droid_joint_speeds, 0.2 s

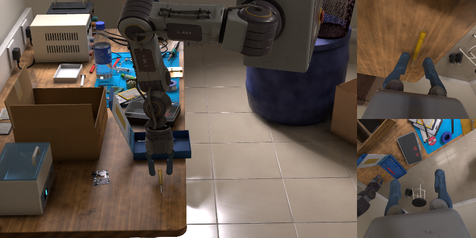R joints 146 4 30 99 29 -48 1, 407 -121 1080, 0 0 -100, 0 -100 0, 72. L joints 99 10 22 110 36 5 -70, 273 227 786, -9 21 -97, -93 -36 1, 28. Torso joints 527. Base. Camera -182 1458 1689, 27 -83 -50, -95 -30 -2

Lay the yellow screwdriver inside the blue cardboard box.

[0.00, 0.00, 0.00, 0.00, 0.00, 0.00, 0.00, 0.00, -0.18, -0.05, -0.03, -0.19, -0.05, 0.01, -0.03, 0.60, 0.000, 0.000, 0.000, 0.00]
